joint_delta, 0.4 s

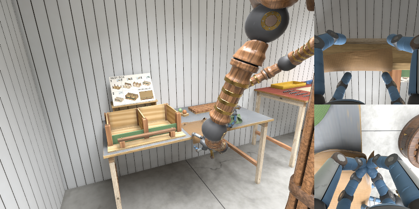R joints 28 66 -117 69 74 -58 -82, 704 -148 39, 0 0 -100, -70 72 0, 2, tips 0 -12 173, 11 0 172, 1 9 172, -9 -2 171. L joints 55 22 -115 63 -76 -44 77, 698 115 -28, 95 -2 -31, -20 71 -68, 123, tips 0 71 179, 72 0 179, 0 -71 179, -71 0 179. Torso joints 530. Base. Camera -408 789 683, 92 -27 -30, -31 -95 -7

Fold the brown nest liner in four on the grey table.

R500500500500500500500498t500518487i473500479m499473478r526502480 L470500531485499507505501t500500500i500500500m500500500r500500500 B500500500
